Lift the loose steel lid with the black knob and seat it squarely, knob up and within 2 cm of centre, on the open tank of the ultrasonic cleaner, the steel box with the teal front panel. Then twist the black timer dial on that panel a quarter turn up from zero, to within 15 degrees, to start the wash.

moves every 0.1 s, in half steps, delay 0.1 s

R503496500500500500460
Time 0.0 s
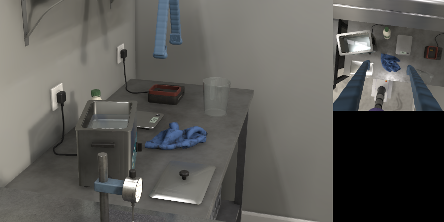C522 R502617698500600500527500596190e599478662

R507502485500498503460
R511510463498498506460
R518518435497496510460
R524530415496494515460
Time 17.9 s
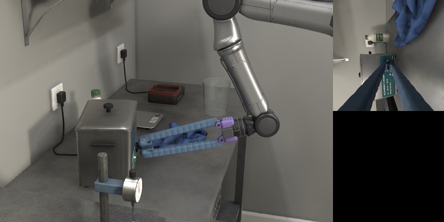C522 R481690652403523501522596483006e545565659

hold
hold
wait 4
R503496500500500500538
hold
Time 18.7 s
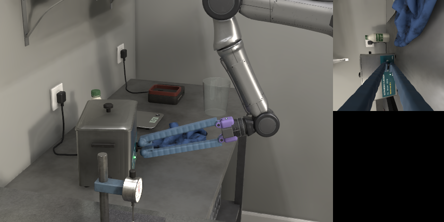C522 R481690652403523501522596483006e545565659

R501496498
hold
hold
R517492501
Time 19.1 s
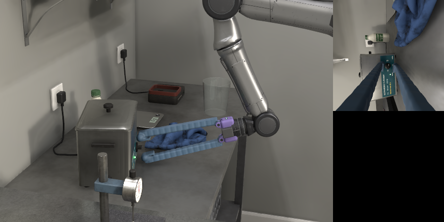C522 R481690652403523501523596483045e545565659

R543486504499502502500
R565482508
R577480515
R569480522
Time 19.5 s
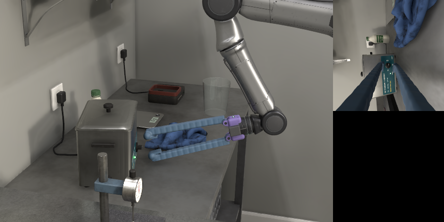C522 R488688653403523502522596482045e545567662

R552484521
R530492514
hold
hold
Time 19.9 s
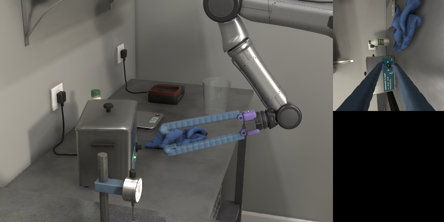C522 R500686657403523502522596482045e547570672

R501496498
hold
hold
hold
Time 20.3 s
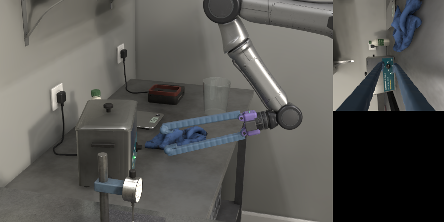C522 R500685657403522501522596482045e547571673

hold
hold
hold
hold
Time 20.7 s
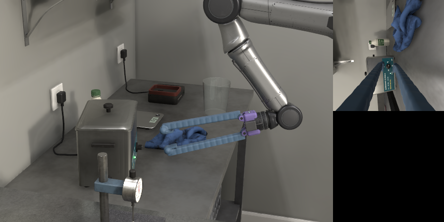C522 R500685657403522501522596482045e547571673

hold
hold
hold
hold
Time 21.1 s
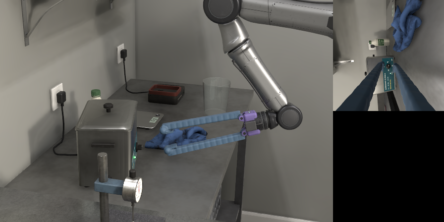C522 R500685657403522501522596482045e547571673

hold
hold
hold
hold
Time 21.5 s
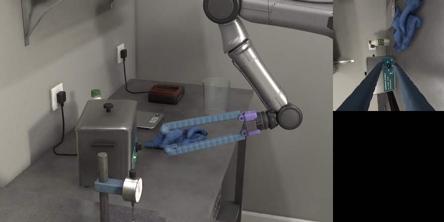C522 R500685657403522501522596482045e547571673

done
